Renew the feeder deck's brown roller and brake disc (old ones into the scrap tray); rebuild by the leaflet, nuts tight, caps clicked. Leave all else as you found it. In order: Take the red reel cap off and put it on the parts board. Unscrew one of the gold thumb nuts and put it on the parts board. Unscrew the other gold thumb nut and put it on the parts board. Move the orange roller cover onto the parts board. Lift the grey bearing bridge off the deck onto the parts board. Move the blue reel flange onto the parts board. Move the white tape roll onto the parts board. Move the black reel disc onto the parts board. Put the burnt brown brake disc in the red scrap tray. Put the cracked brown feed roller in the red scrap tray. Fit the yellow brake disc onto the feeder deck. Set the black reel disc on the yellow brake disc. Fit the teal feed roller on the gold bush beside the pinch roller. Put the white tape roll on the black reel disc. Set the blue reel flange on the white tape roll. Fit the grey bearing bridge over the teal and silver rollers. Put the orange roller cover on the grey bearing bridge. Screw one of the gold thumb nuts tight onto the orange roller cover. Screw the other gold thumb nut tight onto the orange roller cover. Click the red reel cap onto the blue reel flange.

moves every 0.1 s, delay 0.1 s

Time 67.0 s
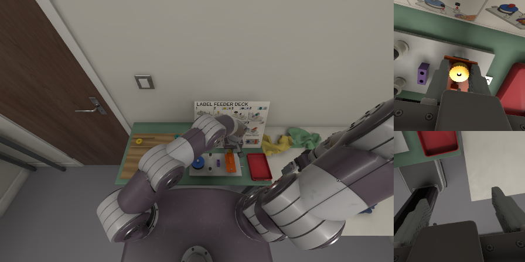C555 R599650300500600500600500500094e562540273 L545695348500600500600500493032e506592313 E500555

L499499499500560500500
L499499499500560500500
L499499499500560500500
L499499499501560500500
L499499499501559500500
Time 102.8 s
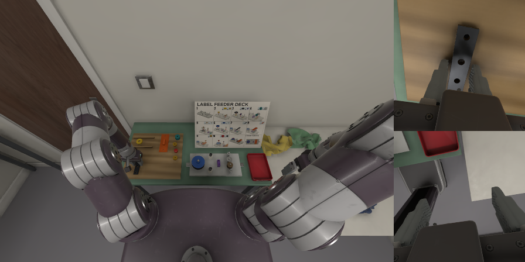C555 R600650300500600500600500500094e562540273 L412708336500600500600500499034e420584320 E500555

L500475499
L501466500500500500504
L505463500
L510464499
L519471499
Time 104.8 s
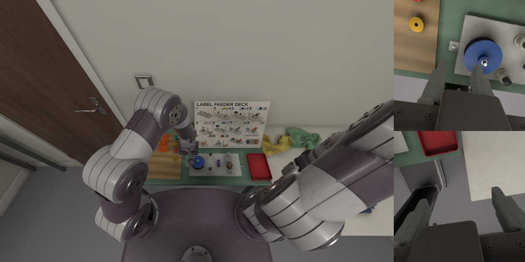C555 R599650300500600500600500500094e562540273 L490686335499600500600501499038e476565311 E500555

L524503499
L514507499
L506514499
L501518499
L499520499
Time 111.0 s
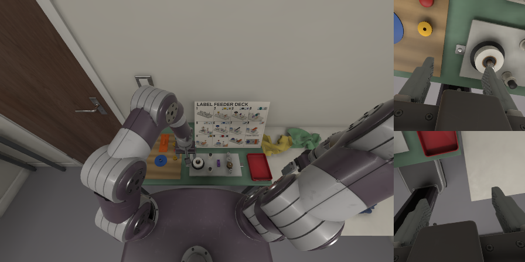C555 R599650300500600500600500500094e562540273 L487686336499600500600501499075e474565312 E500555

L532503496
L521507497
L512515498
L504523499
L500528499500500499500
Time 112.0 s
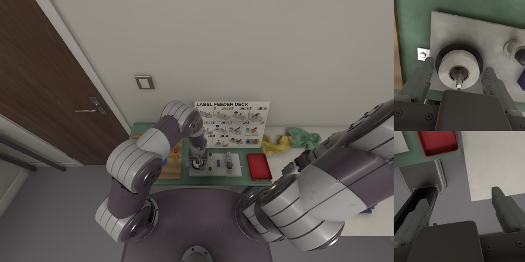C555 R599650300500600500600500500094e562540273 L500703335500600500600500499075e487581316 E500555

L499500499
hold
hold
L499499499500500500460
L499499499500500500460
L499499500500500500460
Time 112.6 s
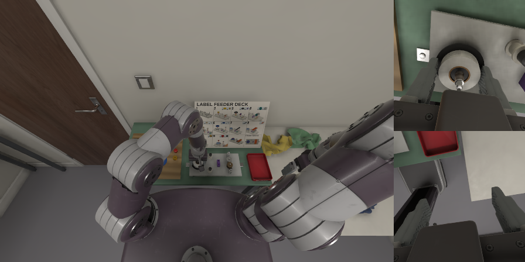C555 R599650300500600500600500500094e562540273 L500704335500600500600500499057e487581316 E500555

L499499500500500499490
L499496499500500499490
L499492499500500500490
L499484499
L499475499
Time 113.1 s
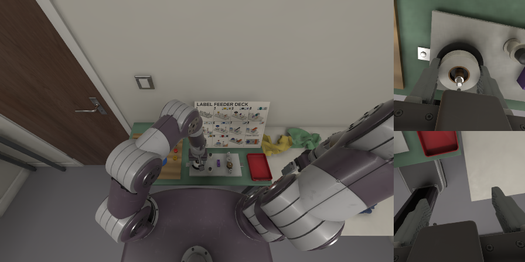C555 R599650300500600500600500500094e562540273 L500703335500600500600500499057e487580316 E500555

L499469499
L499467499
L496472499
L491480498
L482489497
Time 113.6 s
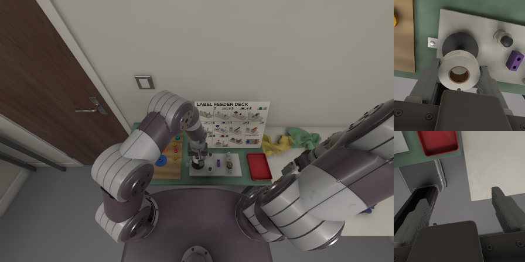C555 R599650300500600500600500500094e562540274 L499687335500600500600500499057e483568310 E500555

L470495495
L458499492
L450500491
L445500490
L443499490
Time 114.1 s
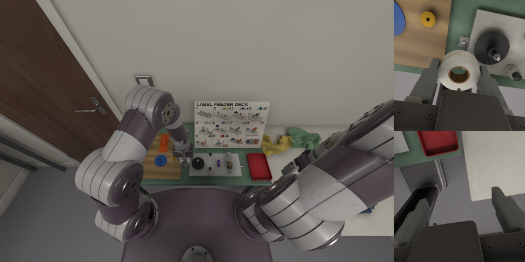C555 R599650300500600500600500500094e562540273 L482685332501600500600499499057e472563310 E500555

L443499490
L443500489
L443502489
L442506489
L446513489
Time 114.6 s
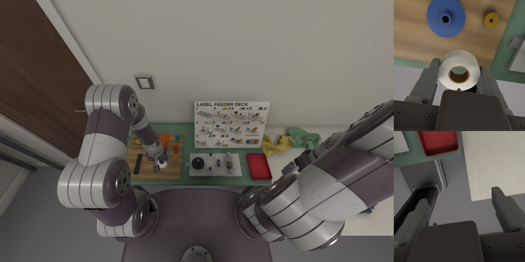C555 R599650300500600500600500500094e562540274 L450686326502600500600498499057e452561310 E500555

L453522491
L464528493
L476531494
L487532496
L495531497501500501500
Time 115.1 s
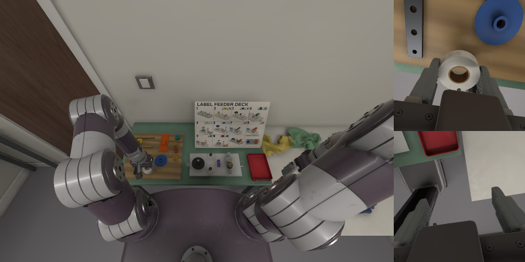C555 R600650300500600500600500500094e563540273 L432699323501600499600499499057e435571312 E500555

L499525498
L500516499
L500508500
hold
hold
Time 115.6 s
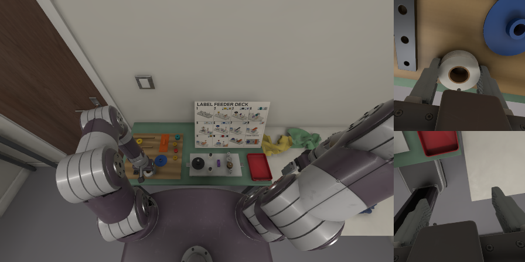C555 R600650300500600500600500500094e562540274 L431708323500600500600500499057e434582313 E500555

hold
hold
L500501499500500500510
L500501499500500500509
hold
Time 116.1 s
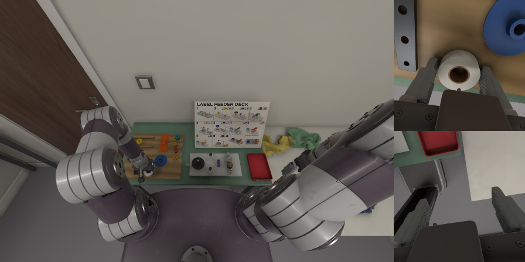C555 R599650300500600500600500500094e562540274 L431709323500600500600500499067e434582313 E500555

hold
L500496500
L500490500
Re500501500 L500481499e499481502
L500471499
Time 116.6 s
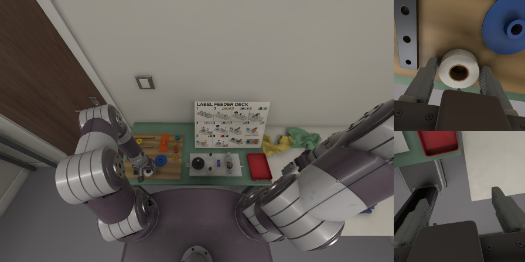C555 R600650300500600500600500500094e562540273 L431707323500600500600500499066e434581313 E500555

L502465500500500500474
L507462501
L518467503
L530477505
L541487507
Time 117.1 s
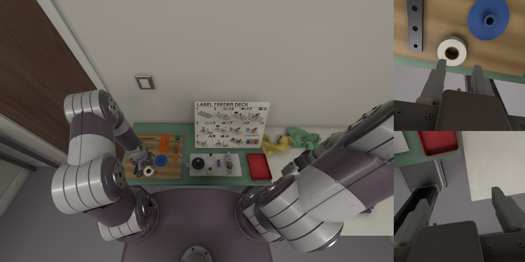C555 R600650300500600500600500500094e562541274 L435690324500600500600500499040e438565309 E500555

L550494508
L555498509
L556500509
L557500509
L557500509
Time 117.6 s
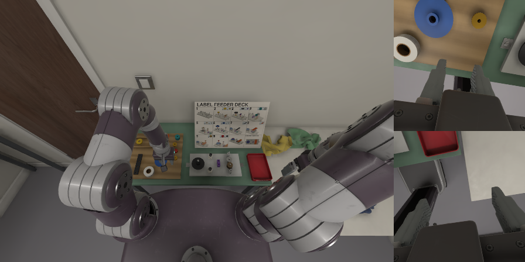C555 R599651300500600500600500500094e562541273 L462687328499600500600501499040e457563310 E500555

L557500508500500498500
L556500508
L552499508
L546499507
L535502505
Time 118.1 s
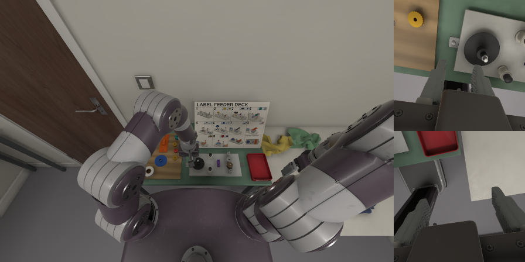C555 R599651300500600500600500500094e562541273 L491687333499600500600501499040e476566309 E500555

L523507503
L512515501
L505523500
L501528500
L499529499
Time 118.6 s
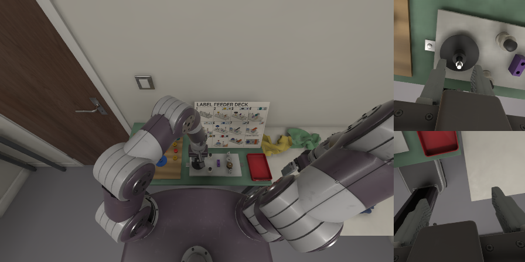C555 R599651300500600500600500500094e562541273 L500693335500600500600500499040e484573311 E500555

L499525499
L499518499
L499510499
hold
hold
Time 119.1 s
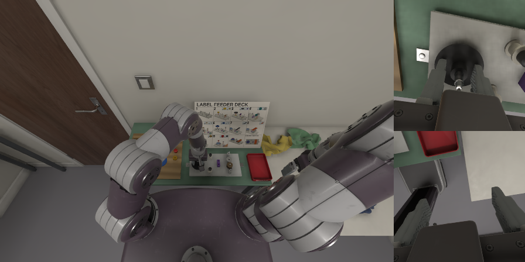C555 R599651300500600500600500500094e562541273 L500705335500600500600500499040e486582315 E500555

hold
L499499499500500500460
hold
hold
hold
L499496499
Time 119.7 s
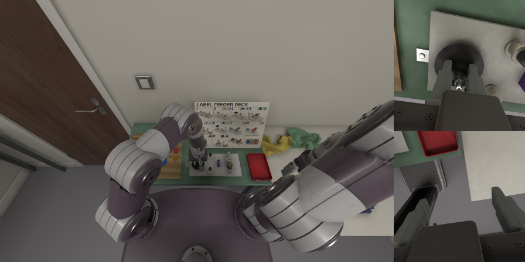C555 R599651300500600500600500500094e562541273 L500705335500600500600500499023e486582315 E500555

L499491499
L499483500
L499474499
L499468499
L499466499
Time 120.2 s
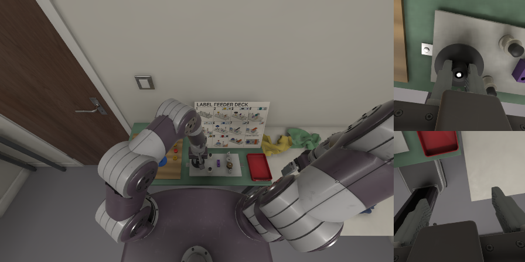C555 R599651300500600500600500500094e562541273 L500696335500600500600500499023e485577313 E500555

L496470499
L492479498
L485488496
L475494494
L466498491
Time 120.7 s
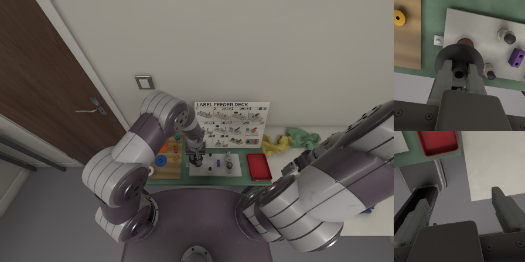C555 R599651300500600500600500500094e562541273 L495685334500600500600500499023e480566308 E500555

L459500489
L457502488
L456506488
L458513489
L463521490
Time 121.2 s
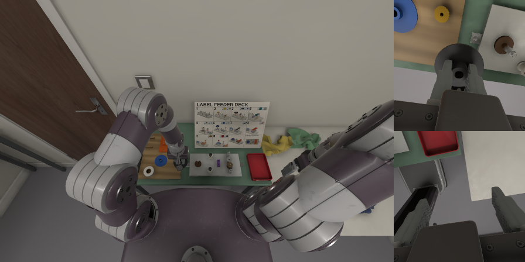C555 R599651300500600500600500500094e562541274 L474687328501600500600499499023e468563309 E500555

L471528492
L480531494
Re500499500 L488531496e495529510
Re500498500 L495530497e498529505
Re500499500 L499524498e500524502
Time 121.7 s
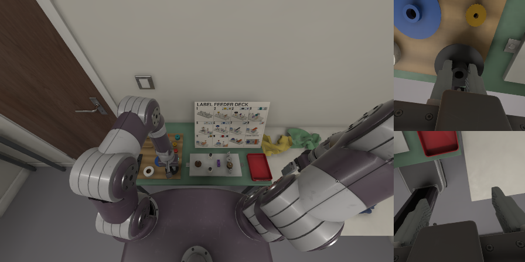C555 R599650300500600500600500500094e562540273 L463702325500600499600500499023e461574315 E500555

L500515499
L499508500
L499503500
hold
hold
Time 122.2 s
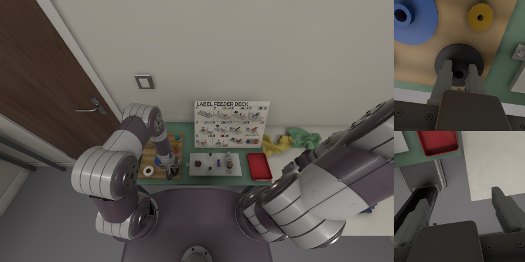C555 R599650300500600500600500500094e562539274 L463707325500600500600500499023e461581316 E500555

R495500501500500500468e494505498 L499501499501500500510
R490502503e494504499 L499500499501500500509
R483504505 L499494500500500500500
R475507507 L500486500
R465511511 L500476500e498479488
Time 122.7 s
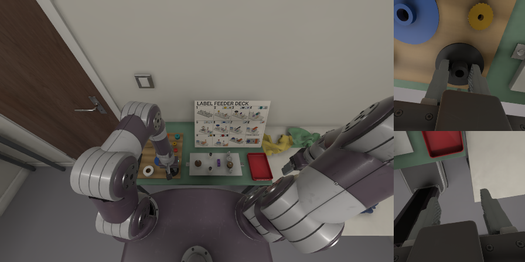C555 R594650302500600500600500500062e560539273 L463704325500600500600500499032e461579315 E500555

R458513514 L500468499e497472481
R453514515 L499464499
R449516516 L499464499
R448517517 L499472500
R448517517 L500482500
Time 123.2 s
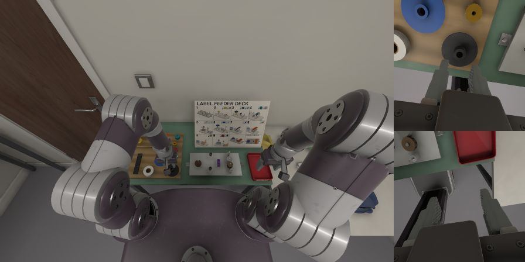C555 R571658310501600499600499500062e555541278 L463688325500600501600500499032e459565307 E500555

R448517517 L500491500
R448516518 L500497499
R447516517
R447516516501501502500
R447517516
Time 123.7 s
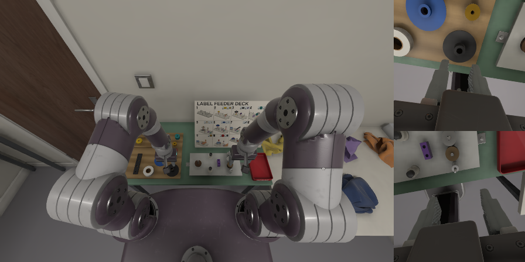C555 R544667319502600499600498500062e546546290 L463685325500600500600500499032e459562303 E500555

R448517517
R448516517
R448516517
R451515516
R455514514
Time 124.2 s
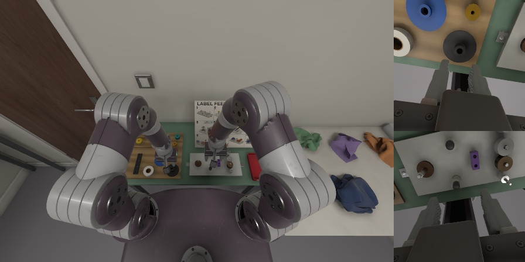C555 R518677329502600499600498499062e530555302 L463685325500600500600500499032e459562303 E500555

R462512512 L500499499
R470509509
R480506506
R488503503
R495501501
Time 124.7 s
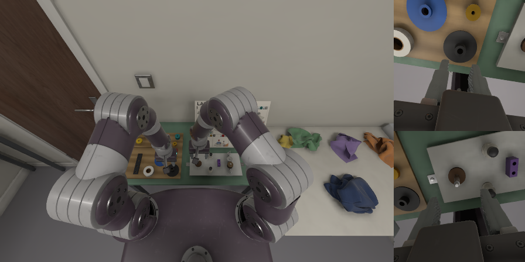C555 R502682334501600500600499499062e518562307 L463685325500600500600500499032e459562303 E500555

hold
hold
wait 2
L501499499
L502499499
hold
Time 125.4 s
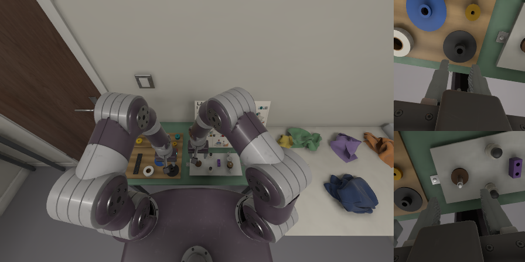C555 R501682334500600500600500499062e518563307 L464685325500600500600500499032e459562303 E500555

hold
hold
R501502499500500500494
R502506499
R502511499
R501515500
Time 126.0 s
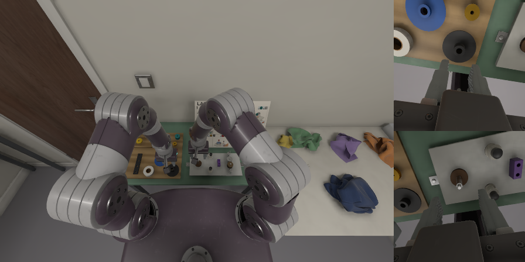C555 R501684334501600500600499499056e517564308 L464685325500600500600500499032e459562303 E500555

R501519500
R501523499
R500527499
R500528499
R500527499
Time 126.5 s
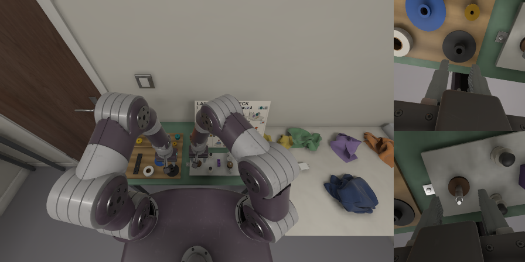C555 R501697334501600499600499499056e514573313 L464685325500600500600500499032e459562303 E500555

R501524499
R501518499
R501511499
R500504499
R500500499
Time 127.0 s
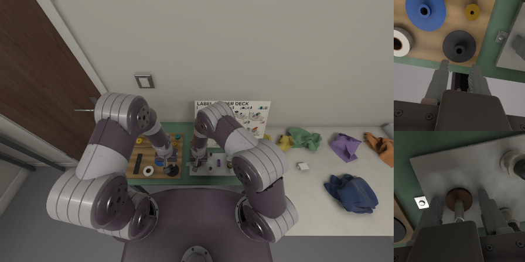C555 R502707334501600500600499499056e512583317 L464685325500600500600500499032e459561303 E500555

hold
hold
R501499499500500501460
R501499499500500501460
R500499499500500500461
hold
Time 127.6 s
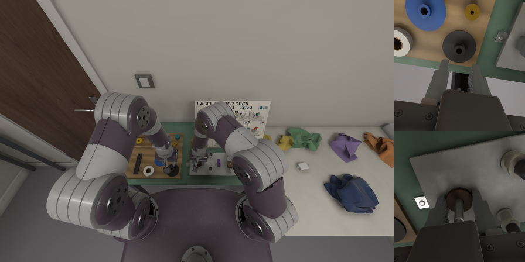C555 R502707334500600500600500499039e512583317 L464685325500600500600500499032e460561303 E500555

R500496500
R501491499
R501481499
R501471499
R500464499
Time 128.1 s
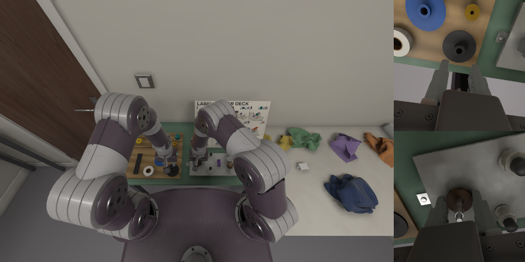C555 R502704334500600500600500499039e513579315 L464685325500600500600500499032e460562303 E500555

R501463499
R503468499
R507476499
R515486499
R524494500
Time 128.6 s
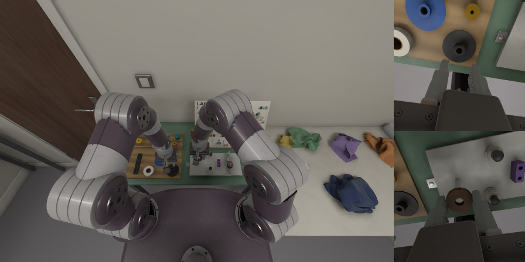C555 R503686334500600500600500499039e518566309 L464685325500600500600500499032e459562303 E500555

R535499500
R545500500
R552500499
R555499499501499499500
R557499499
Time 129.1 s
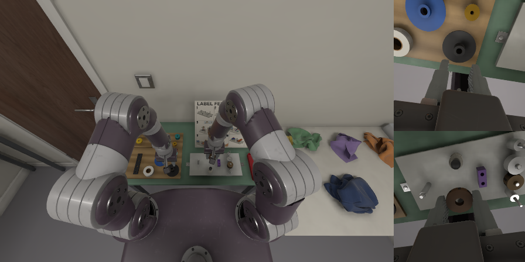C555 R522685335499600500600501499039e530562311 L464685325500600500600500499032e459562303 E500555

R557500500
R557500500
R557499499
R558501499
R558506500500499498500
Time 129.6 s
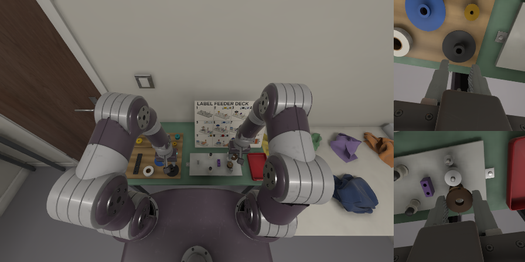C555 R549685335499600500600501500039e550562311 L464685325500600500600500499032e459562303 E500555

R556512500
R554519500
R549524499
R540525499
R529521499
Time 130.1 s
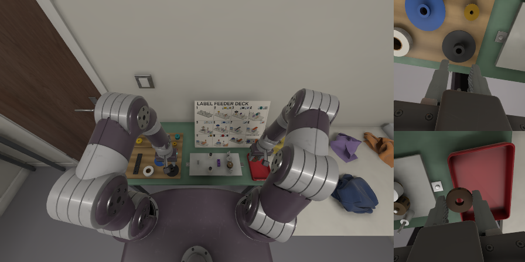C555 R578692335499600500600501501039e570570313 L464685325500600500600500499032e459562303 E500555

R519515499
R510509500
hold
hold
hold
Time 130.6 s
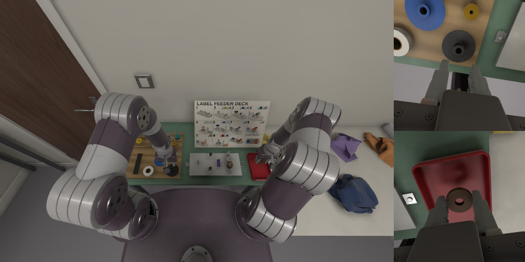C555 R589700335500600500600500501039e577577315 L464685325500600500600500499032e459561303 E500555

hold
hold
R499499499
R498499499
hold
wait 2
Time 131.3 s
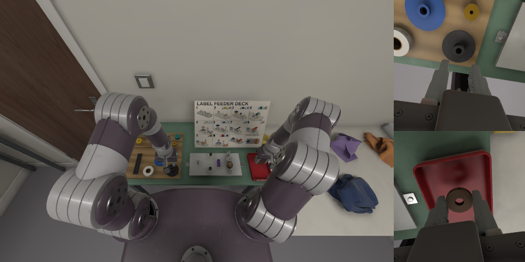C555 R589700335500600500600500501039e577577315 L464685325500600500600500499032e459561303 E500555

R498503499
R497508499
R498514499
R499518499
R500516499
R500511499
